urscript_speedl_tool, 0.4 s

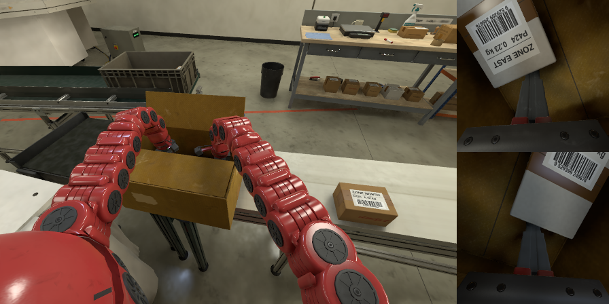R -48 632 501, -12 99 5, -9 -6 99, 0. L -225 643 543, 24 97 -5, -54 9 -83, 0. Camera 663, 0 71 71, 100 0 0

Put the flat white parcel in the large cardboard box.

speedl(in_tool([-0.027, -0.010, -0.005, 0.00, 0.00, 0.00]), a=5) # right
rq_move(255) # right
speedl(in_tool([-0.026, 0.011, -0.005, 0.00, 0.00, 0.00]), a=5) # left
rq_move(255) # left
